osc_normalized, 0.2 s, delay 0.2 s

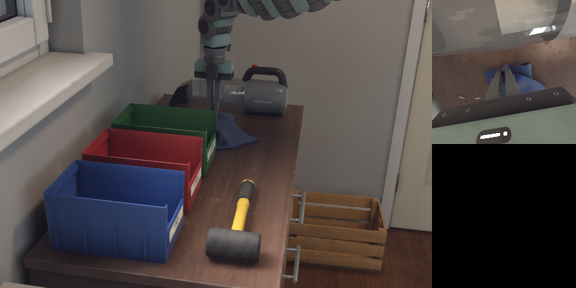R 527 -219 880, 0 0 -100, -100 2 0, 8. Camera 235 1401 1479, 16 -90 -40, -98 -18 3

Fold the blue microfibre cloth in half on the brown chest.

[0.010, -0.001, 0.021, 0.000, 0.000, 0.000, 0.48]
